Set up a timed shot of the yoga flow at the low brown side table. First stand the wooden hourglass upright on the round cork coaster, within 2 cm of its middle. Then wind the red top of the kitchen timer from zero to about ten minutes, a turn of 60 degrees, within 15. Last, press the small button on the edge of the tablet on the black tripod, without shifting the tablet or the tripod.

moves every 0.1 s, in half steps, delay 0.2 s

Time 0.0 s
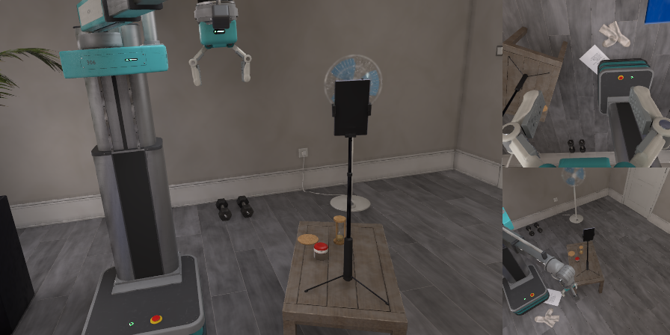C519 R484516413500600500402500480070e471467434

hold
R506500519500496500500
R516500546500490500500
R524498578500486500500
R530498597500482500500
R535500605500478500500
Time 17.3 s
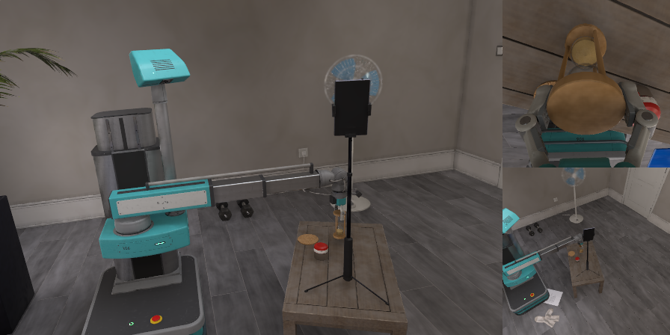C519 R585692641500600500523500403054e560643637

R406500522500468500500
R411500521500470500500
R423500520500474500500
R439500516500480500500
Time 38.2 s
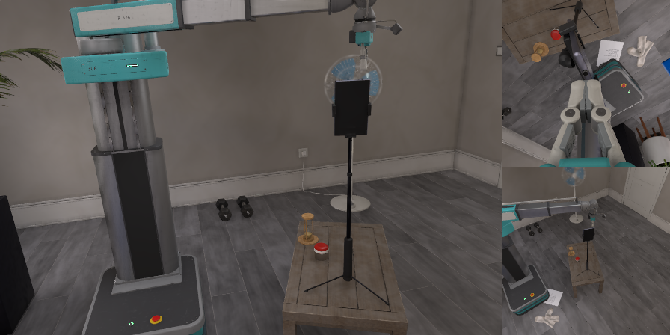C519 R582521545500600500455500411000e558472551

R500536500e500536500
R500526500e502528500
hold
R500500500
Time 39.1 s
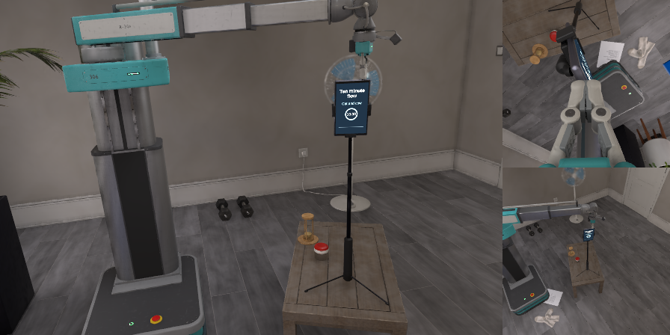C519 R582528545500600500455500411000e558479551

R500468502e500470500
R500466502e500468500
R500478500e500480500
hold
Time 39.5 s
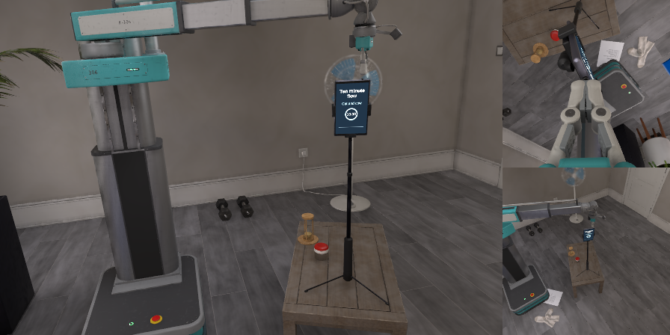C519 R582523545500600500455500411000e558475551

hold
hold
hold
R471500506500500500540
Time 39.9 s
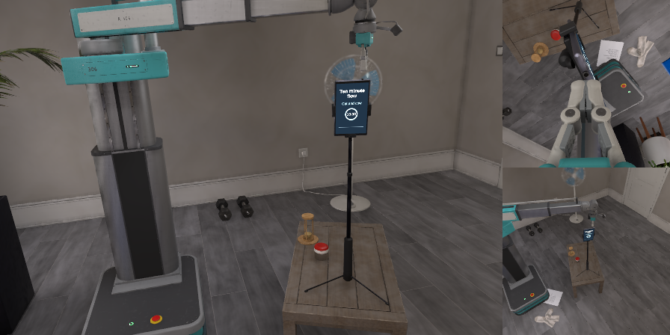C519 R582522545500600500455500411000e558473551

R440500514500500500540
R413498521500500500540
R402500524500500500540
R396500525500500500540
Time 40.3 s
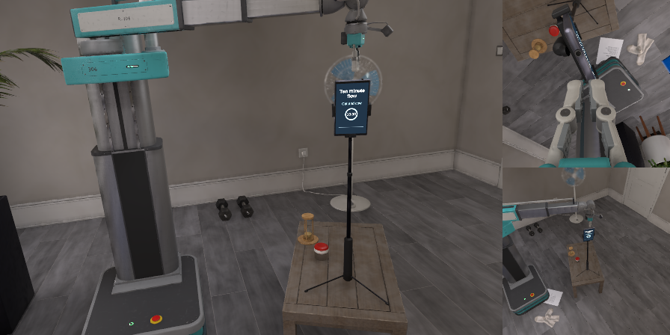C519 R574522547500600500455500411009e552473553

R396500525500500500540
R396498525500500502540
R400500523
R415500519
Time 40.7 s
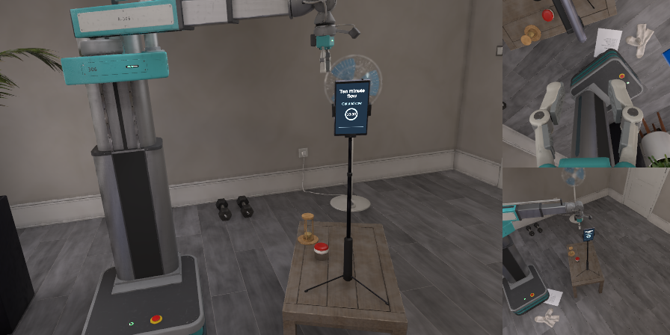C519 R551522552500600500455500411043e530473558

R431500515
R452500510
R471500506500500500500
R485500504
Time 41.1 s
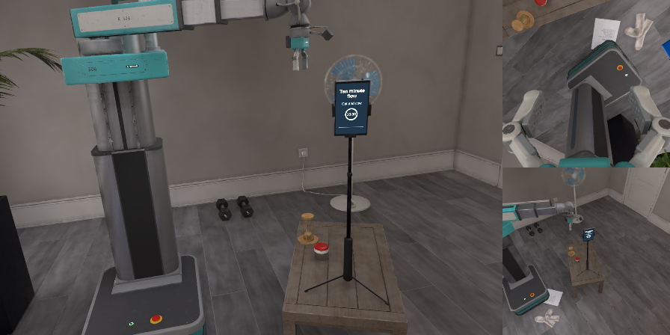C519 R535521556500600500455500411070e511473563

hold
hold
hold
hold
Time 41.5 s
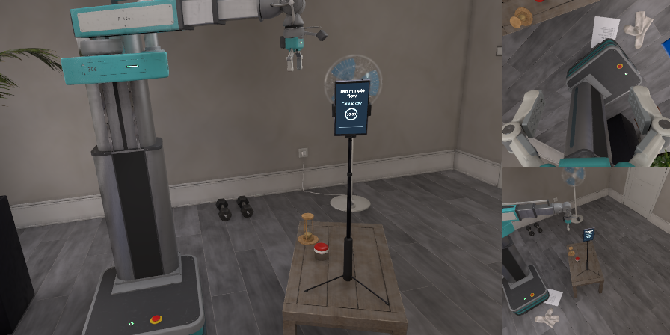C519 R531522557500600500455500411070e507473564

R500500500
hold
hold
hold
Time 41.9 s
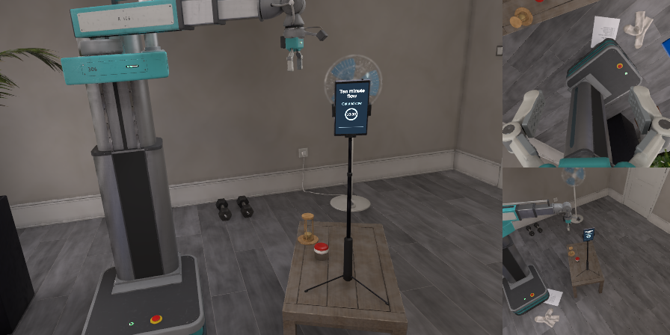C519 R531522557500600500455500411070e507473564

hold
hold
hold
hold
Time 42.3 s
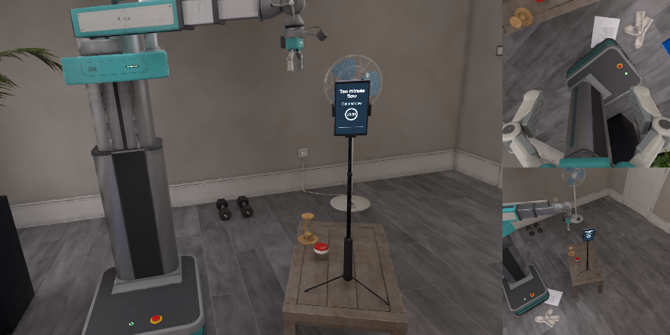C519 R531522557500600500455500411070e507473564

hold
hold
hold
hold
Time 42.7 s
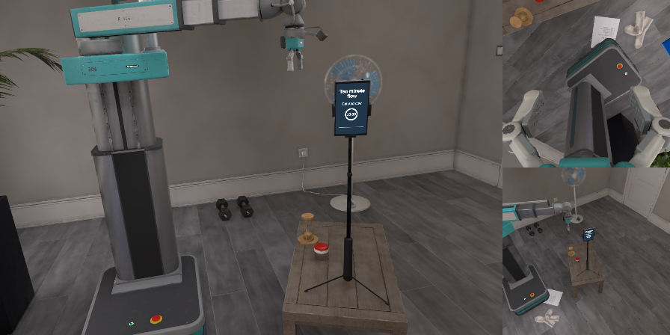C519 R531522557500600500455500411070e507473564

done
